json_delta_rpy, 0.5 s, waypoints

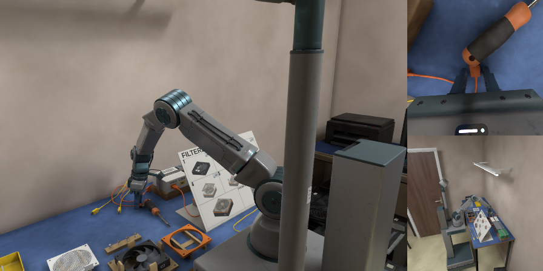R 651 126 14, 9 12 -99, -74 67 1, 31. Base. Camera -327 590 612, 73 -62 -28, -66 -75 -3

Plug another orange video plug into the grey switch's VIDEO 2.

{"arm": {"position": {"x": 0.0, "y": 0.1, "z": -3.1}, "rotation": {"roll": 0.4, "pitch": -0.2, "yaw": 0.0}, "grip": 0.00}, "base": {"forward": 0.1, "left": 0.0, "turn_left": 0.0}}
